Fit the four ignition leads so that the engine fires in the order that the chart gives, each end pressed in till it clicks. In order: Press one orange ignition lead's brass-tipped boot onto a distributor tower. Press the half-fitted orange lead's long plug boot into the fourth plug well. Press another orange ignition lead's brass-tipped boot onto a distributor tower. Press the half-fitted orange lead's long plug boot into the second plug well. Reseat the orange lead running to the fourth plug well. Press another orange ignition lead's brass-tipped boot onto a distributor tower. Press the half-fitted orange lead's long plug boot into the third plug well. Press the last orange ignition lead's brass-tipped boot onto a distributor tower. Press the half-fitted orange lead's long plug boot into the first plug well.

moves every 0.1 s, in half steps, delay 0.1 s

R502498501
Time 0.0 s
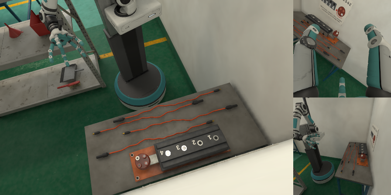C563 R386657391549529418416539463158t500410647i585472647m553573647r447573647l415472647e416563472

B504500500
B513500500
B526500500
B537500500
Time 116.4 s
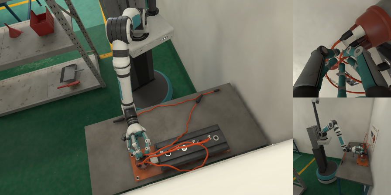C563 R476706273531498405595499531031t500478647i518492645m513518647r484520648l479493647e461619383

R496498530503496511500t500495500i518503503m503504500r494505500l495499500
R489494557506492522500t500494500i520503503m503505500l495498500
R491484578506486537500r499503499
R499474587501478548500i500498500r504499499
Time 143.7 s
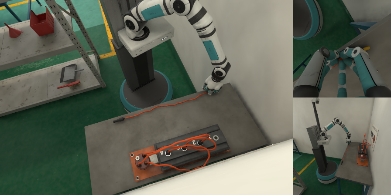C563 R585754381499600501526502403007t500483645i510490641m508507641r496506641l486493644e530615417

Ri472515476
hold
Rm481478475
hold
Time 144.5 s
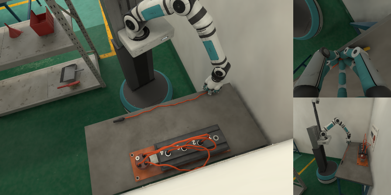C563 R584754381499600501526502403006t500484645i510490641m508506641r497506641l486493644e530615417

R501486488
R502480484
R498480491
R502474486i472515476
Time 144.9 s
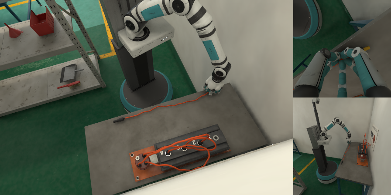C563 R585751378500600500526501403004t500488643i510491641m508507641r497506641l486494644e528613417

R504470478
R502480484
hold
hold
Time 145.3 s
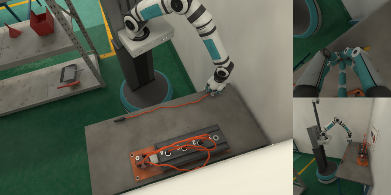C563 R586748375500600500526500403004t500488643i510491641m508507641r497506641l486494644e527612417

hold
hold
R499464502491502495500
R499428504483506493500
R498398508475510491500
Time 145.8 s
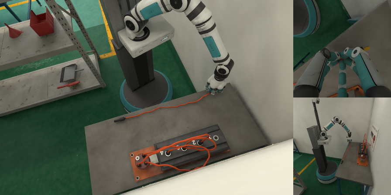C563 R586743375502600496525495403004t500488643i510491641m508507642r497506641l486494644e526610418

R500384506472512490500
R503370503472514490500
R502364499474516491500
R504362495476514489500r514478476
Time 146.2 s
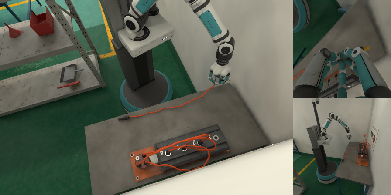C563 R587716376508596475514474404004t500488643i510491641m508507642r497506641l486494644e515594431

R505364489478514490500
R507366483482514491500
R510366478484512489500
R514366473484512489500
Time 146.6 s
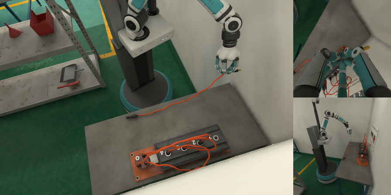C563 R589682371513590458500457410004t500488643i510491641m508507642r497506641l486494644e499583442

R515368467484514489500
R519370462485516488500
R522372458487516486500
R525374455488518484500
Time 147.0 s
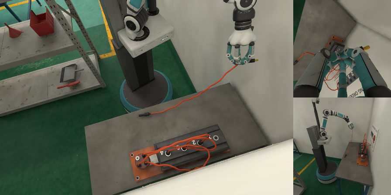C563 R594653363516583447485449415004t500488643i510491641m508507642r497506641l486494644e496581444

R528376452488520482500
R528376450489524478500
R524376451489528472500
R513374452490532468500
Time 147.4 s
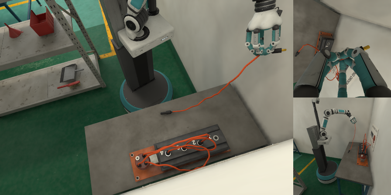C563 R600629353518577439465447423004t500488643i510491641m508507642r498507641l486494644e499583441

R498372454493534465500
R478372459497536464500
R459376468500538461500
R440390475503540457500
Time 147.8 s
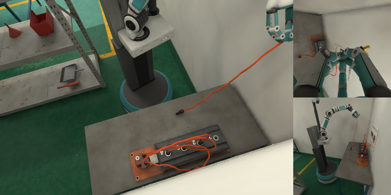C563 R599601343520570432433459438004t500488643i510491641m508507642r498507640l486495644e503586437

R425410479506542454500
R413446478507544452500
R406486478511546453500
R401526477513544454500
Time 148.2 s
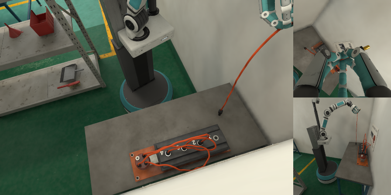C563 R580586337521567429405496469004t500488643i510491641m509507642r498507640l486495644e492581440

R396556471513544454500
R388566471513542454500
R382566470511538453500
R380564469511536453500
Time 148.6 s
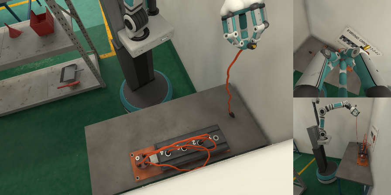C563 R559598331522566429404529497004t500488643i510490641m509507642r498507640l486496644e480577447

R380562469511534451500
R382562470511534451500m479477474r513477477l534510471
R382566470512536449500
R388572471512538447500i472516476
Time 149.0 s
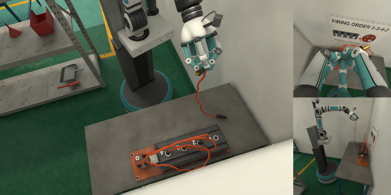C563 R533612323528563428425561524004t500488643i509490641m509507642r499507640l486496644e469576458

R395574473510536449500
R418562480503530457500
R440546486499522465500
R453534489498516470500
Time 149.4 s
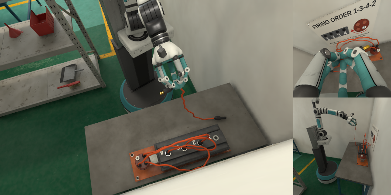C563 R512628317533555423463582543004t500488643i509490641m509507642r499507640l486497644e468576463

R463528492496512476500
R472522495495510482500
R476518496494508484500
R478516496496508484500
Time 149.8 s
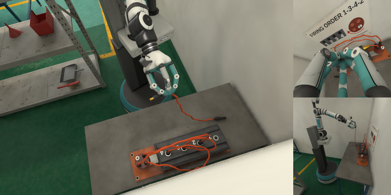C563 R505633315534547419480588543004t500488643i509490641m509507642r499507640l486497644e468576463

R478516496497506482500
R478518496497506482500
R476520496495506480500
R471526492497508474500
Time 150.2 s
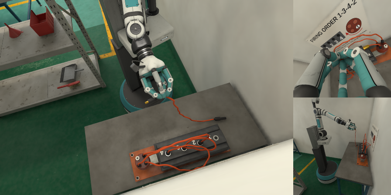C563 R502637314536541416492591541004t500488643i509490641m510507642r499507640l486497644e468576462

R461532489498510470500
R448544484505514460500
R434560476512518447500
R424574469518518441500
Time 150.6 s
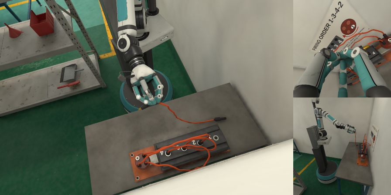C563 R492645311538533414521588543004t500488643i509490641m510507642r499506640l486498644e469576456

R420578468521518439500
R414582464521514439500
R410586459517510438500
R414582458512504441500
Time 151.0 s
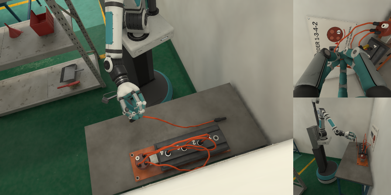C563 R474663303542528414562560550004t500488643i509490641m510507642r500506640l486498644e465579436

R426574459507498446500
R437570456504496449500
R455572446505496452500t500523483
R472574436504494454500l534507471
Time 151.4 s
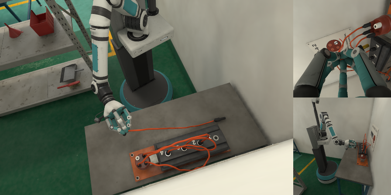C563 R458682291554511416581522555005t500488643i509490641m511507642r500506640l487499644e448597404

R501570428504496462500
R534566420504500472500i472516475
R551550429503502482500
R548534445501502490500
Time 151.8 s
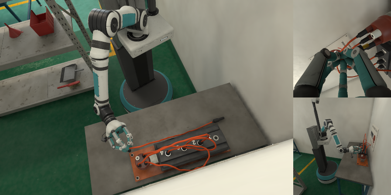C563 R463697274557501418582501557005t500488644i509490641m511507643r500507640l487499644e446617387

R531514469
R515502492500502500500
hold
R501496502
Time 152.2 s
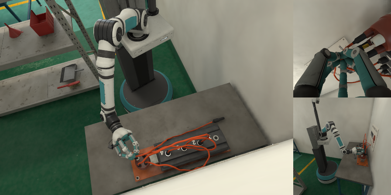C563 R467699269556500417583500556005t500488644i509490641m511507643r500507640l487499644e448621384

hold
R503500503498500501500
R509506507495500503500
R511510507495500505500
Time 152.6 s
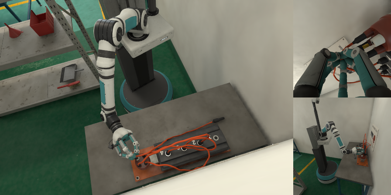C563 R467700269556500417583501556005t500488644i509490641m511507643r500507640l487499644e448621384

R505508504
R501506502
R501504502
R501504502
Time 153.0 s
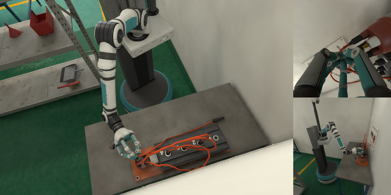C563 R468702270556499417583504556005t500488644i509490641m511507643r500507640l487499644e449622383

R501506502
hold
R501502502
Rr512477477
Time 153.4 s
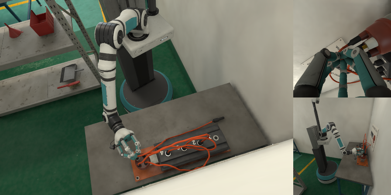C563 R468703270556499417583504556005t500488644i509490641m511507643r500507640l487499644e449623382

hold
hold
R499510504
R498520506
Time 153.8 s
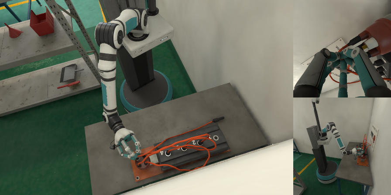C563 R468703270556499417583504556005t500488644i509490641m511507643r500507640l487499644e449624382

R498524506
R499522504
R499526504
R501530504
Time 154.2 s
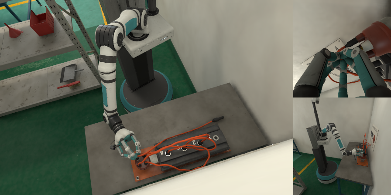C563 R468706270556498417583504556005t500488644i509490641m511507643r500506640l487499644e448626381

R501524502t500523482m477476473
R501520504
R499512504
R499504504
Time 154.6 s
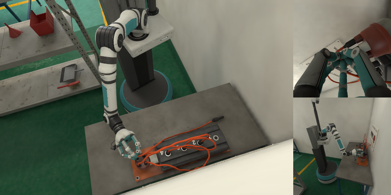C563 R468707270556498417583504556005t500488644i509490641m511507643r500506640l487499644e448627381

R501498504
R499494504
R499496504
hold
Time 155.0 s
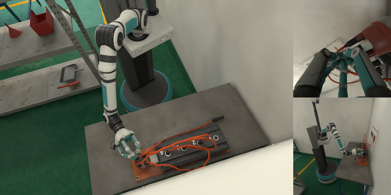C563 R468706270556499417583504556005t500488644i509490641m511507643r500506640l487499644e448625381

hold
R499498502i472515475m478476473r512478477
R499498502t500516489i479513484m483483483r507484487l526504481
Rt500502498i496507498m494497497r497499500l508499496
Rt500491502i510503504m502509503r489511506l494495502
Rt500489503i513502505m503510503r487513507l492493503
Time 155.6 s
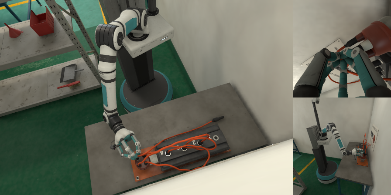C563 R468706270556499417583504556006t500488644i509490642m511508643r500507640l486499644e448625382

Ri514503506m503511503r485514507l491493503
Rt500496501i513503505m501507502r485511506l494497502
Ri511503504m500502501r485509506l498500501
Ri511503503r484509506l500501500
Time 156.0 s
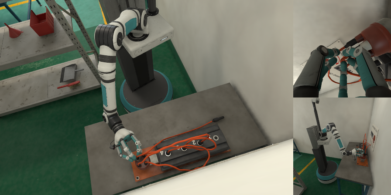C563 R467706270556499417583503556026t500477646i518491646m514519647r494516643l478492647e448625382

Ri511503503r483508506
Ri512503503r482509506
R502494507t500498501i515503503m501501500r479511506l499499500
R491490526499498510500t500495501i519502503m503504500r476514506l495498500
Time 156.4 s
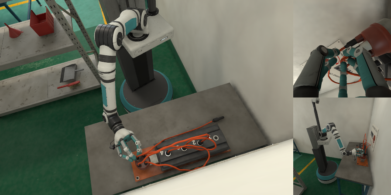C563 R467706270556500417583504556027t500477646i519492646m513518647r492517644l478493647e448625382

R480484550500496521500t500495500i519502502r475515505
R483480570499490535500i514502501r491506501
R492474575493484548500i501499499r508497498
R507476564489476555500i492498499r513493498
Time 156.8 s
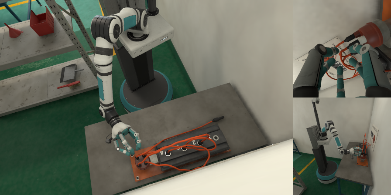C563 R464703282559510420577521560048t500472646i538494648m516522647r471530649l474491647e446612390

R522480550484470558500i489498498r511494497
R529484539482466559500
R534486534480462557500
R537486533479462554500r501499500
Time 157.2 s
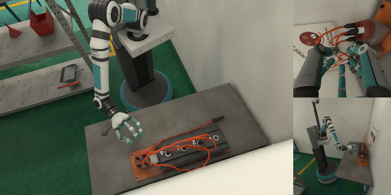C563 R468700291566527430550554568040t500472646i529492647m516522647r483523647l473491647e447605396

R538488529477460554500
R540490528476458551500
R543492526476458549500
R545492525475458547500
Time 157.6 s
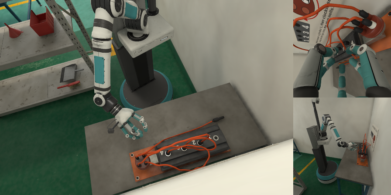C563 R476699298571544445502577564040t500472646i527492646m516522647r484523647l473491647e452599401

R547492525475456545500
R547494523475454545500
R548496521473452545500
R550496522474452543500
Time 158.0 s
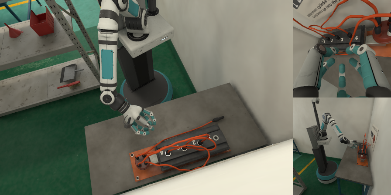C563 R487699304569560458455580540040t500472646i527492646m516522647r484522647l473491647e458594405

R550496522472450540500
R552498523473450538500
R552500521473450536500
R554502521473448536500
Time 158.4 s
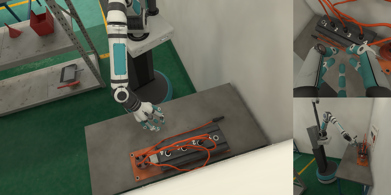C563 R499699309560574470421562495040t500472646i527492646m516522647r484522647l473491647e467591409

R556502522474446534500
R557502520475446532500
R557504520475446532500
R559504520475444532500
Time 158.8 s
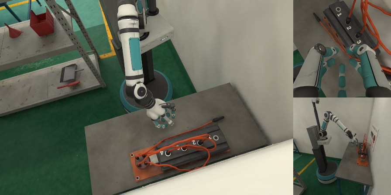C563 R512700313550583477420534450040t500472646i527492646m516522647r484522647l473491647e474589411

R561506521475444530500
R561508519476444529500
R564508517476442527500
R566510518474442526500
